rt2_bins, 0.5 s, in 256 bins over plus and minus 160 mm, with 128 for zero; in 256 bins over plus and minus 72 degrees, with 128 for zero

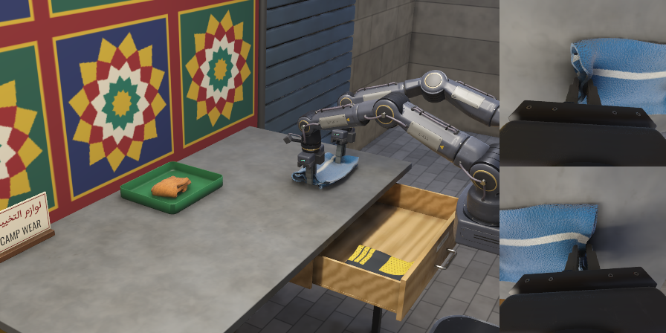R 674 -115 819, 1 13 -99, 0 -99 -13, 13. L 674 109 819, 1 -13 -99, 0 -99 13, 13. Base. Camera -246 1898 1714, 51 -77 -39, -83 -55 1

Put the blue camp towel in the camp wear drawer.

0 128 131 128 127 128 128 242 128 125 128 128 128 128 240 128 128 128
